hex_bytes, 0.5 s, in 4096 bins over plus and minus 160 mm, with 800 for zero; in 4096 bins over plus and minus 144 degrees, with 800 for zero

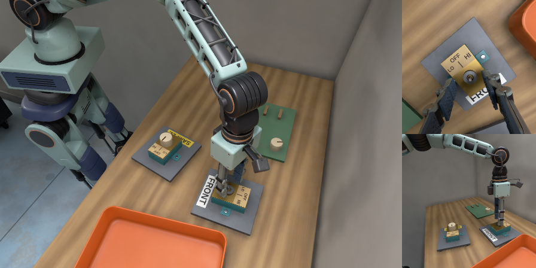R 76 599 375, 1 100 -1, -70 0 -71, 48. Base. Camera 689, 0 75 67, 100 -1 0

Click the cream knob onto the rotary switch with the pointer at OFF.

7C830E6A5807802662A37800800800
